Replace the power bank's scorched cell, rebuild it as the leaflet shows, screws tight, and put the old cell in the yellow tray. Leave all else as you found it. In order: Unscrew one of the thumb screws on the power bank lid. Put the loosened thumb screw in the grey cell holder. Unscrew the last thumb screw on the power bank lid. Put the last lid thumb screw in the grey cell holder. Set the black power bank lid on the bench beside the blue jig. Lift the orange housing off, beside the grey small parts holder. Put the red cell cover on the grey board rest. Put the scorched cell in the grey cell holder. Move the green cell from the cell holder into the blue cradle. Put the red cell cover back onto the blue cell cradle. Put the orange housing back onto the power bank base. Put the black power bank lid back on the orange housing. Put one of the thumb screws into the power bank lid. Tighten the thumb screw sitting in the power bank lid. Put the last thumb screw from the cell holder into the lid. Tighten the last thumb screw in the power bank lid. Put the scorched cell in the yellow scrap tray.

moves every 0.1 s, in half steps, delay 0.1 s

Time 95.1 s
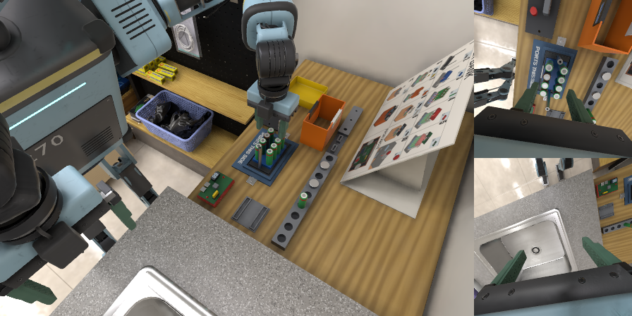C554 R448594279500600499564500577110e381561247 L512647377499600500584501446055e499577451

L495514511
L492522517
L490528519498502500500
L492526515
L495518509
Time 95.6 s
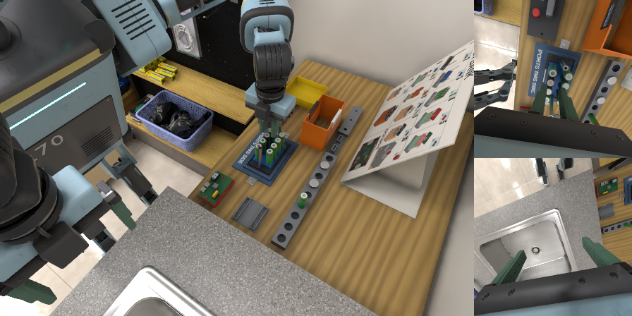C554 R448594279500600499564500577110e381561247 L510653381499600500583500445023e497581455

L498514504
L500512502
L500514500
L500518500
L500518500
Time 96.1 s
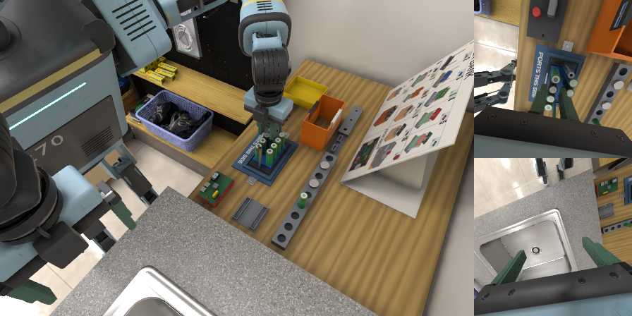C554 R448594279500600499564500577110e381561247 L510656381499600500583500445023e497582455

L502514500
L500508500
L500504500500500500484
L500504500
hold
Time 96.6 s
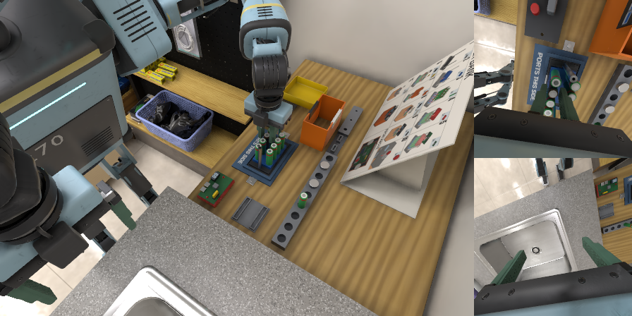C554 R448594279500600499564500577110e381561247 L510659381499600500583500445017e498582454

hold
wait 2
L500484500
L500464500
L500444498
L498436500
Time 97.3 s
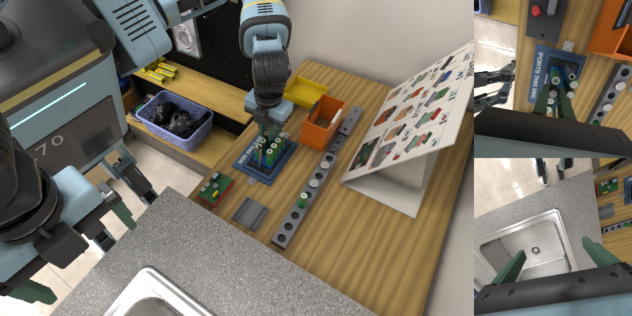C554 R448594279500600499564500577110e381561247 L510656381499600499583500445017e497581455

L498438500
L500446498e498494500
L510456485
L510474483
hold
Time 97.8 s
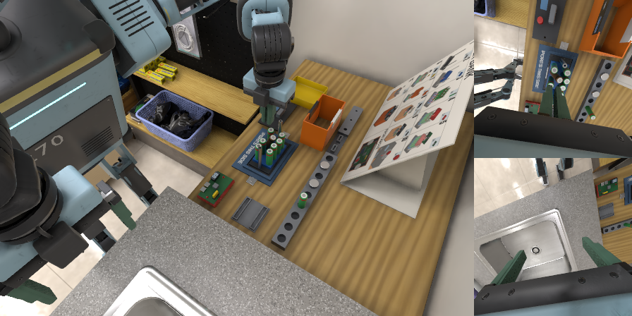C554 R448594279500600499564500577110e381561247 L511640379500600499583500445005e497577455

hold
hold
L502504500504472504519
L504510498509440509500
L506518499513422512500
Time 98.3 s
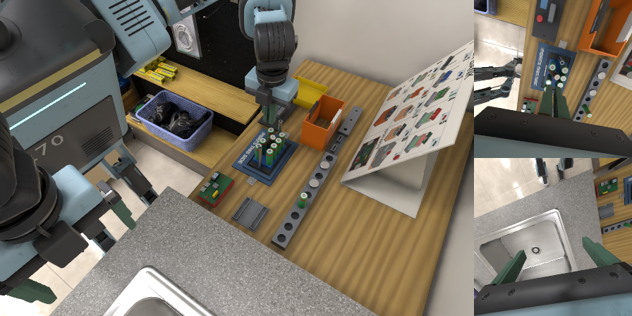C554 R448594279500600499564500577110e381561247 L511640379497600501591503458016e498576452

L506524499515414510500
L508530499519410508500e516498470
L510534499521408508500e516498466
L508532499523408507500e514492463
L506524499526412503500e512492467
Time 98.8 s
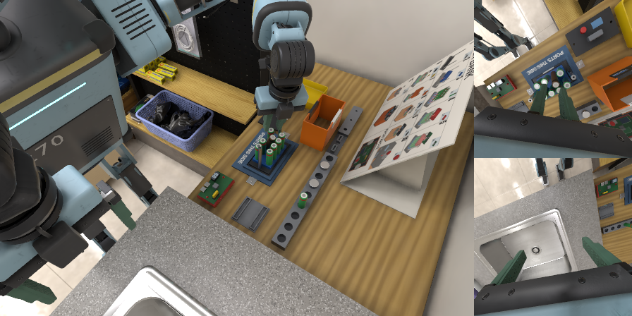C554 R448594279500600499564500577110e381561247 L513646379485598510594512531024e501574445

L504518500526420501500e512498469
L502512502522434502500e509498473
L502504500512462501500
hold
L500500500500498498500
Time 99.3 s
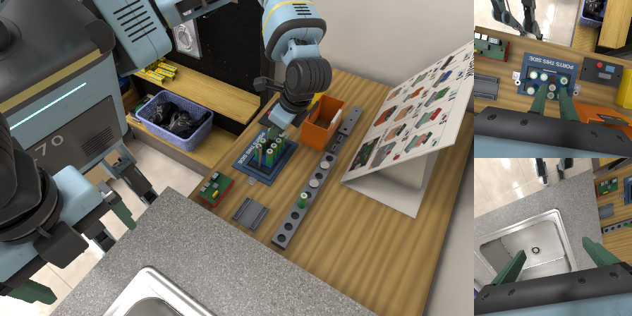C554 R448594279500600499564500577110e381561247 L514651379473595517556501583024e503573438

hold
L500500500
hold
L498506500502502502500
L496512502
L494516501
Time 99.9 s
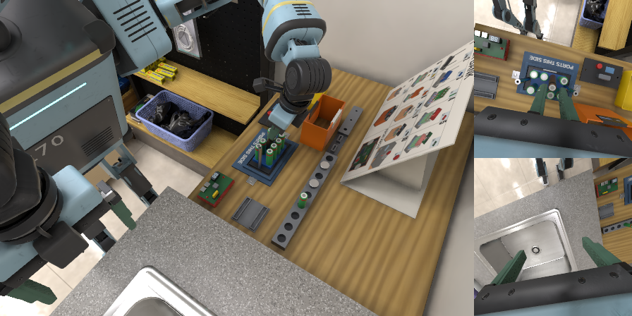C554 R448594279500600499564500577110e381561247 L514652379473595517555500583024e504573437

L494516503
L496514504
L498512502
hold
L500504502500500500484
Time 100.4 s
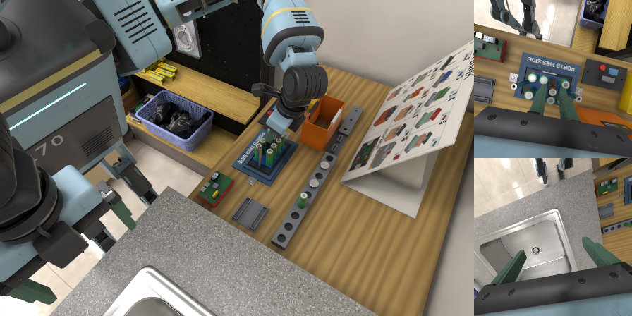C554 R448594279500600499564500577110e381561247 L513655379473595518556500583024e504574437

hold
L500504500
L498502500
hold
hold
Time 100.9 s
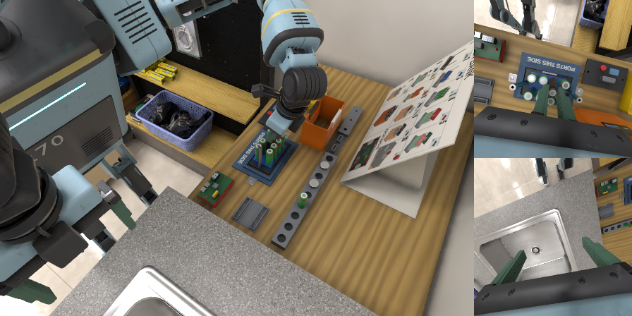C554 R448594279500600499564500577110e381561247 L513656380473595518556500583017e504574437

L500502500
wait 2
L500498500498500500500
L500490500496500498500
L498480502495500491500
L494470503493500487500
L491458505488500483500
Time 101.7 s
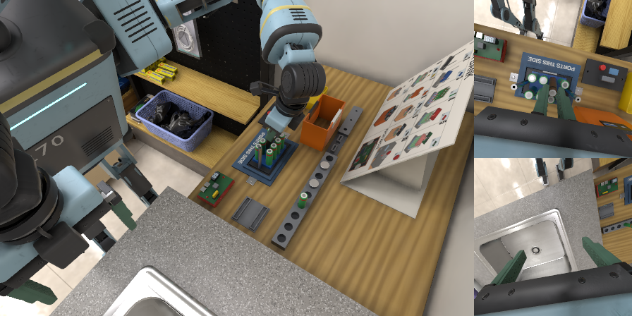C554 R448594279500600499564500577110e381561247 L513654380476596515556500583017e503574440

L489450507485500476500
L489446509483500474500
L491446505483504476500
L503458490489522487500
L517474472496544496500e508486479
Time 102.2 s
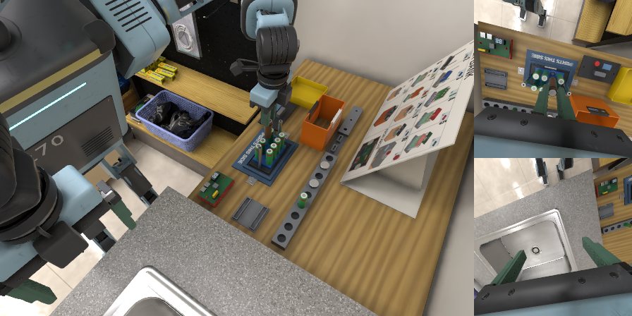C554 R448594279500600499564500577110e381561247 L510640381497600501556501583017e496575455

L534486446500562500500e525474442
L548496427500572500500
L554506417500576500500
L554518415498576498500
L556528416498576498500
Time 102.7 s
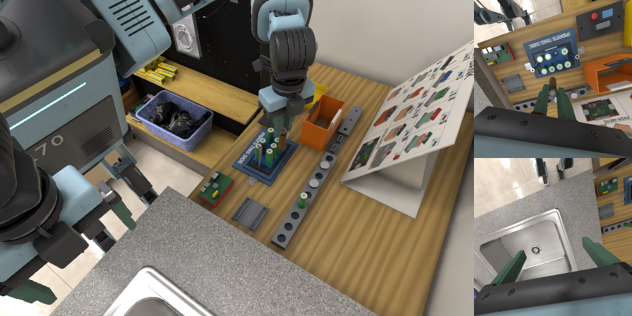C554 R448594279500600499564500577110e381561247 L521638364499600501595501532017e503567434

L553538419498578500500
L546548429498578500500
L539552442498576498500
L527546461498566498500
L514534479500554498500
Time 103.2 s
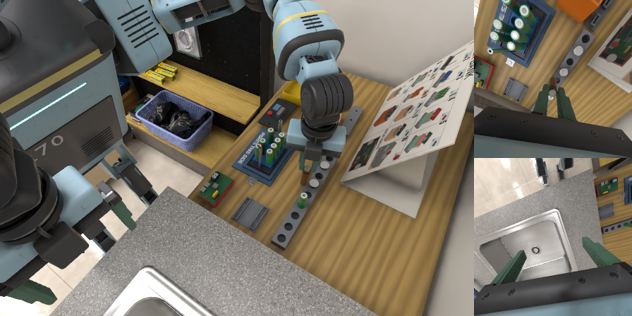C554 R448594279500600499564500577110e381561247 L533648346498600500595501467017e507572415

L507518493500532498500
hold
hold
L500504502
L502510502
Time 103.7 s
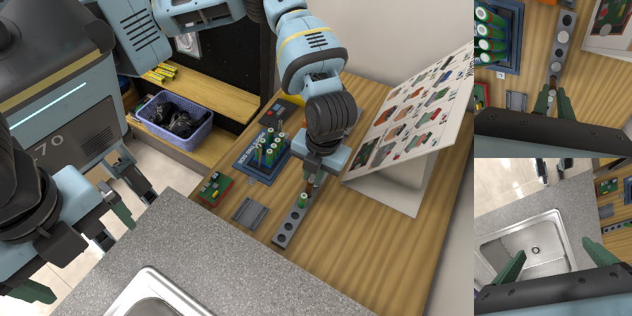C554 R448594279500600499564500577110e381561247 L535653343499600500583501444017e508575412

L502518502
L502524500498500500500
L500524500e504518502
L500520502
L500512500
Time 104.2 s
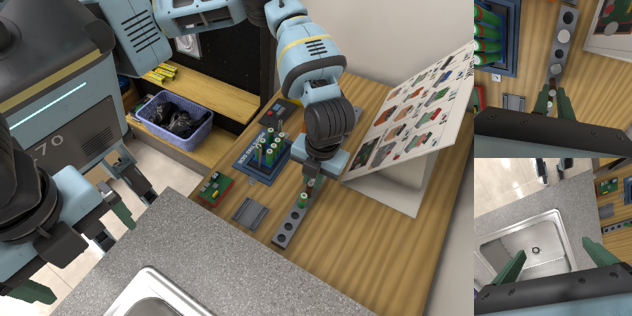C554 R448594279500600499564500577110e381561247 L535658344499600499583500444017e509578412

hold
hold
hold
L500502500500500500510
L500502500500500500507
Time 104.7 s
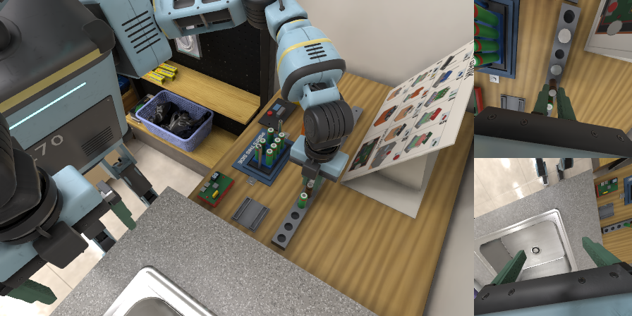C554 R448594279500600499564500577110e381561247 L535659344499600500583500444017e509578411

L500500500
hold
L500492500
L498482498
L491476487
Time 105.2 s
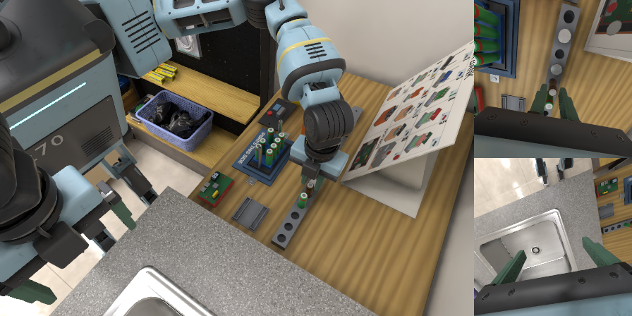C554 R448594279500600499564500577110e381561247 L535658344499600500583500444024e509578412

L479478471
L474486463
L480500468
L488508481
L495506491
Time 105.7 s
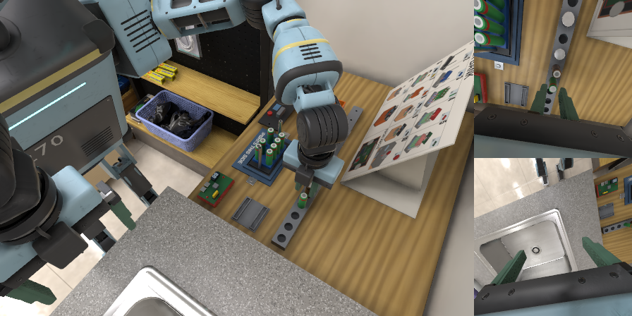C554 R448594279500600499564500577110e381561247 L530655336499600500583500444024e508575407

hold
hold
hold
L500510500
L500518500
L500520500
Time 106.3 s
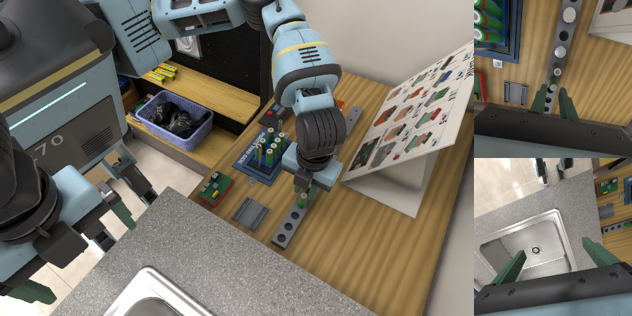C554 R448594279500600499564500577110e381561247 L530657336499600500583500444024e508577406

L500520500
L500518500
L500514500
L500510500
L500506500500500500484
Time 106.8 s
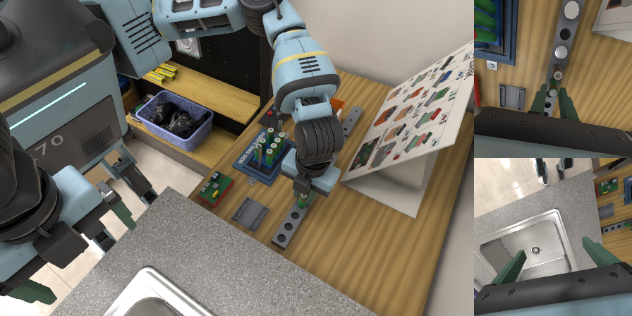C554 R448594279500600499564500577110e381561247 L530661336499600500583500444024e508579405

hold
L500502500
hold
hold
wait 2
L500484500
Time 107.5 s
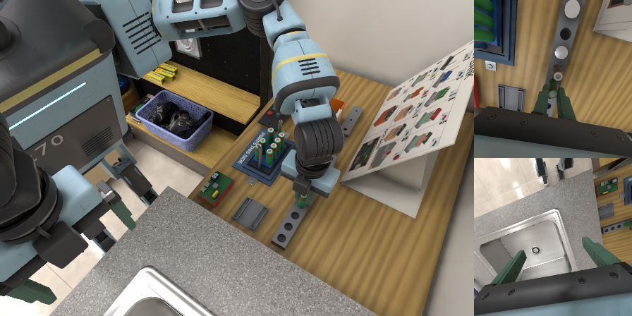C554 R448594279500600499564500577110e381561247 L530662336499600500583500444017e508579405

L500464502
L497442506
L495430511
L489418525
L481416540
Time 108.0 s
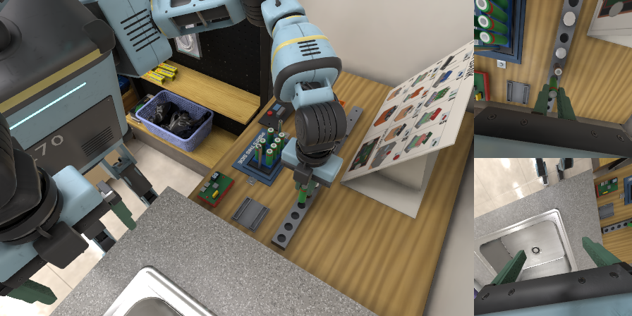C554 R448594279500600499564500577110e381561247 L529651337500600499583500444017e508573408

L475428558
L470446571e489486579
L465468583e487504593
L462488590e483512597
L461508594502498502500
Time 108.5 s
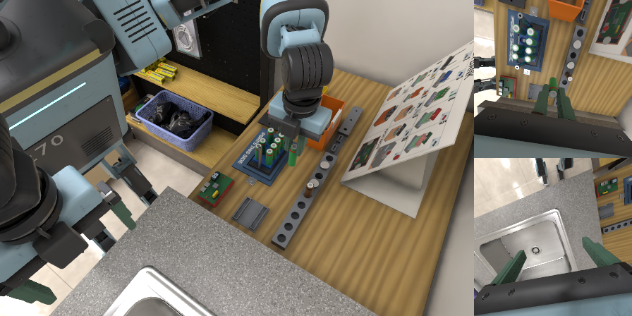C554 R448594279500600499564500577110e381561247 L522634353500600499583500444017e504567428

L459522592
L462530584
L467532575
L478526554
L486518535
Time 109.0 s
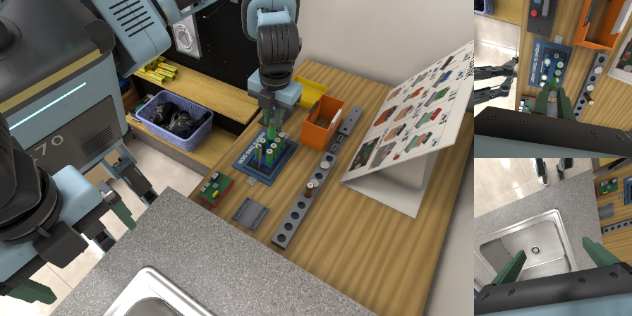C554 R448594279500600499564500577110e381561247 L512639377499600499584500445017e498576452

L492508515
L498504504
hold
hold
L502502500
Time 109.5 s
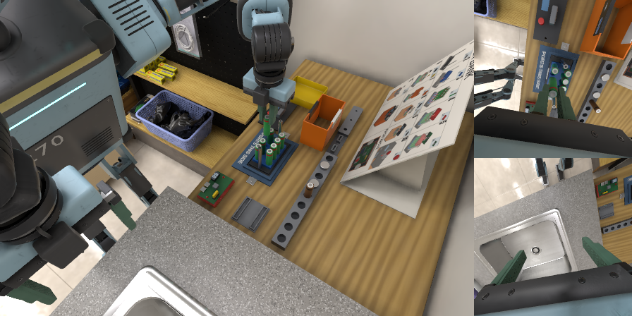C554 R448594279500600499564500577110e381561247 L510641381499600500584501445017e496579457

L502510500500500498500
L500530500
L500552500
L500562500
L500558500e507514495
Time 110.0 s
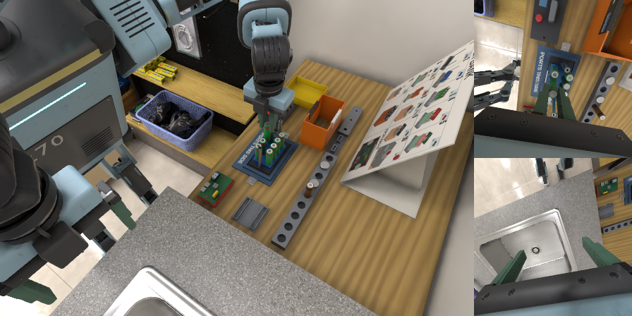C554 R448594279500600499564500577110e381561247 L510651381500600500584500445017e497580456

L500542500e507516493
L500526500
L500516500
L500514500
L500510500
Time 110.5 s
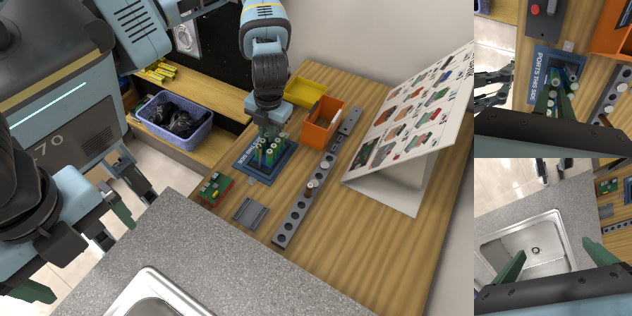C554 R448594279500600499564500577110e381561247 L510659382500600500584500445017e498583455

hold
hold
L500504500500500500510
L500504500500500500507
hold
hold
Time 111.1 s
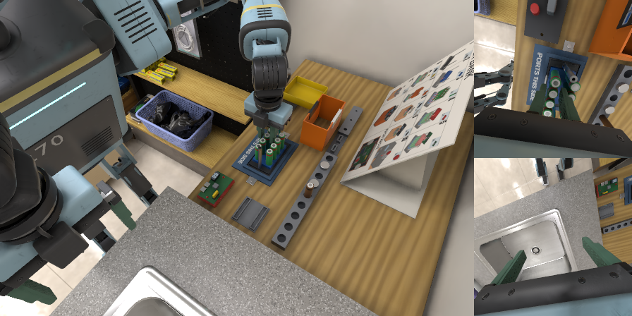C554 R448594279500600499564500577110e381561247 L510660381500600500584500445027e498583454

L500490500
L500474500
L496462498
L489454493
L478450481
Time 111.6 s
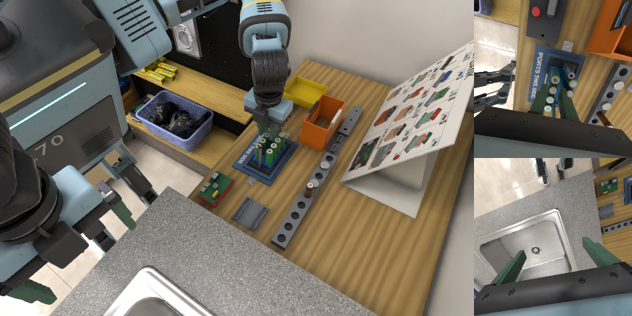C554 R448594279500600499564500577110e381561247 L509654381500600500584500445024e497581455

L466452466
L449464452500500500540
L436482442500500500540
L431500438500500502539e524470428
L429518434500500502500e526474414
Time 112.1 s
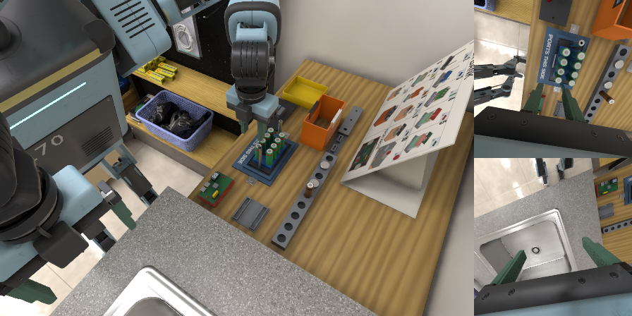C554 R448594279500600499564500577110e381561247 L499645371501600500584499445045e500573447

L431532436e525484406
L434544440
L442552445
L451558456
L463552468
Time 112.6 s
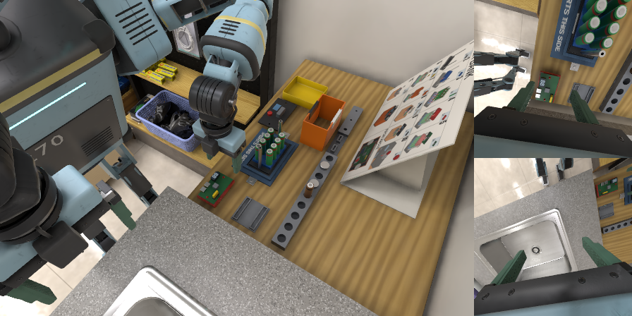C554 R448594279500600499564500577110e381561247 L480654355500600500584500445070e506569421

L480540480
L491524489
L496510498
hold
hold
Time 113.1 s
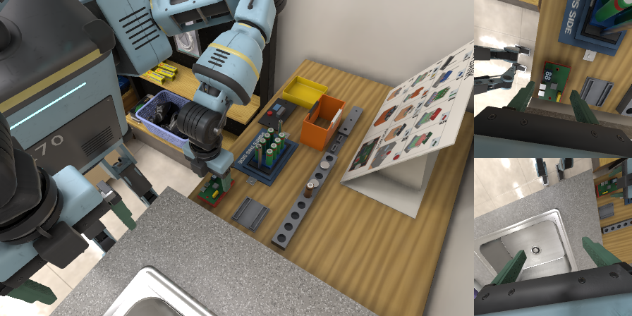C554 R448594279500600499564500577110e381561247 L475663350500600500584500445070e507572410

hold
L500508498
L500518498
L502524498
L502526500
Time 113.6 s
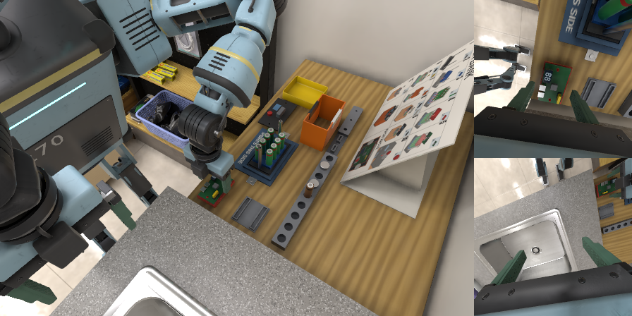C554 R448594279500600499564500577110e381561247 L475665349499600500584500445070e508573409

L500528500e505522494
L500528500
L500524500
L500518500
L500508500
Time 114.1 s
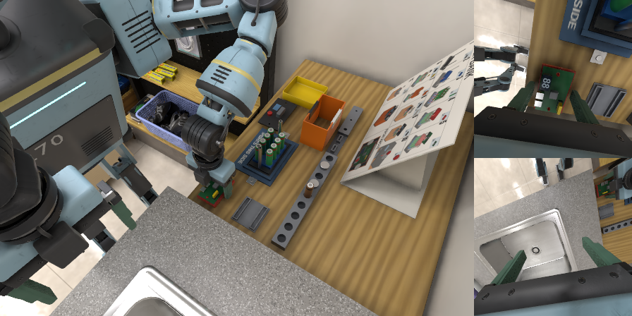C554 R448594279500600499564500577110e381560247 L475673349499600500584501445070e509578407

L500504500500502500477
hold
L500502500
L500502500
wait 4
L504484502
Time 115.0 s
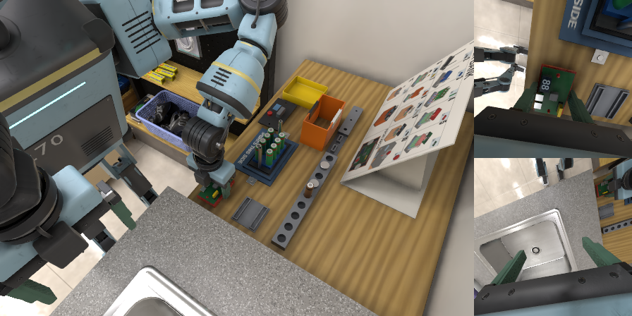C554 R448594279500600499564500577110e381560247 L475673349499600500583501444057e509579407

L508460505
L515434512
Re500500500 L524418519e491462561
L537414528e488470575
L548420538
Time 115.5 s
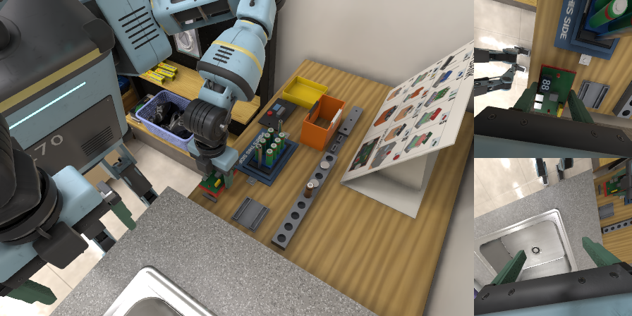C554 R448594279500600499564500577110e381561247 L479658353500600500583500444057e506570420

L561434547
L573448552500498500500
L580468559
L582486560
L578504557e485538561
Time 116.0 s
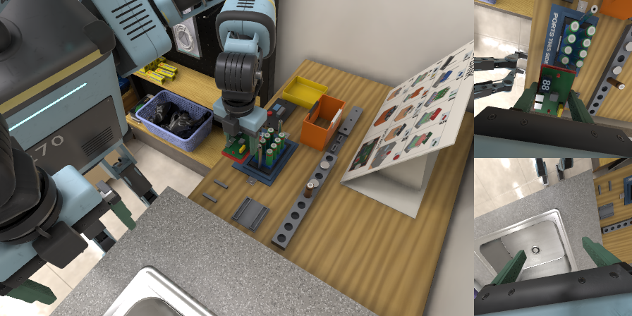C554 R448594279500600499564500577110e381561247 L496644365499600499584500445057e502570440

L571516550
L552522538
L532522524
L513510510
L504502502
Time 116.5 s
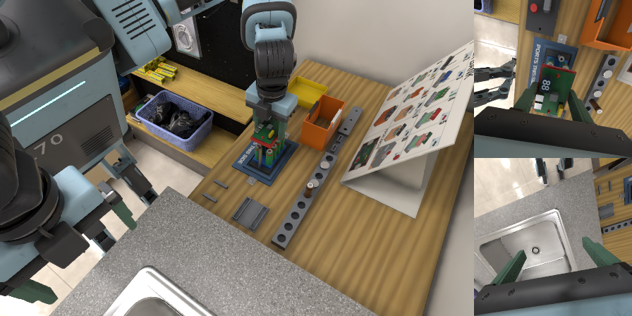C554 R448594279500600499564500577110e380560247 L512648377499600500584500445057e499578451

hold
hold
L500504500
L498510500502500500500
L498530500
L500548498
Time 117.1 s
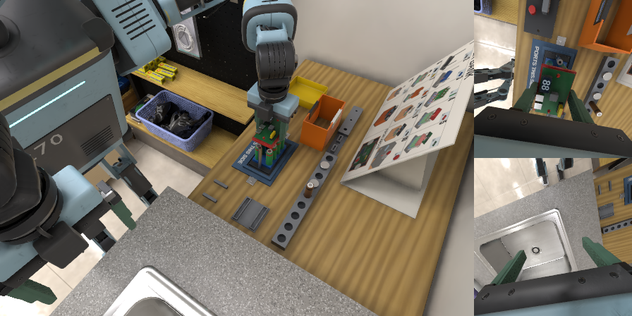C554 R448594279500600499564500577110e380560247 L512649377500600500584501445057e499578451

L502542500
L500522500
L500512500500500498500
L500510500
L500506500
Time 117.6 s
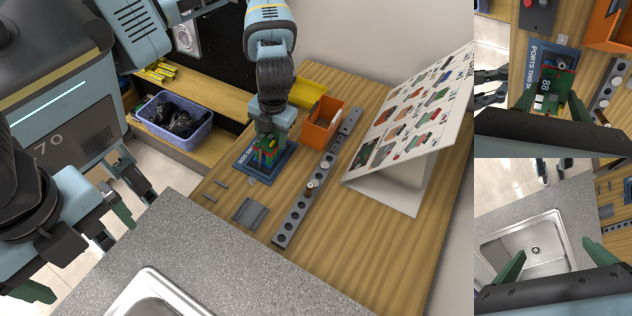C554 R448594279500600499564500577110e381560247 L512657377500600501584500445057e500579449

hold
hold
L500504500500500500512
hold
hold
L500500500
